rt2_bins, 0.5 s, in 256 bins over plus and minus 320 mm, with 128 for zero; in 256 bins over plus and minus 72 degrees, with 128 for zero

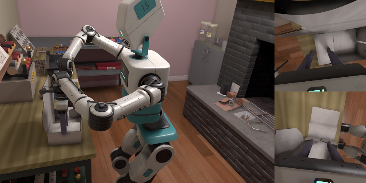R 454 -65 902, 1 0 -100, -100 2 -1, 63. L 458 150 907, 1 0 -100, -4 -100 0, 60. Base. Camera 378 1107 1559, -25 -87 -43, -97 24 7

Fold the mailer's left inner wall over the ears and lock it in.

0 128 128 128 128 128 128 128 128 128 110 130 128 128 192 128 128 128
